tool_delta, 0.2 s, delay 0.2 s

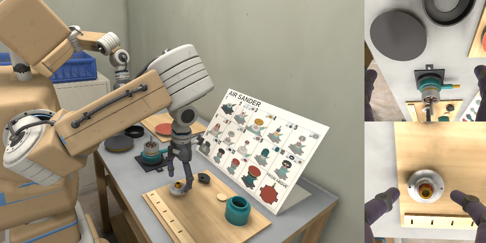R 12 468 586, -1 100 0, 56 0 -83, 68, tips 0 -43 146, 0 42 146. L -209 388 917, 19 94 -28, 83 0 56, 126, tips 0 75 146, 0 -74 147. Base. Camera 524, 2 41 91, 100 -5 0

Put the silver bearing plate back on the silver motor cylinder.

R500501524500500501501t500500500i500500500 L500500500t500500500i500500500 B500500500
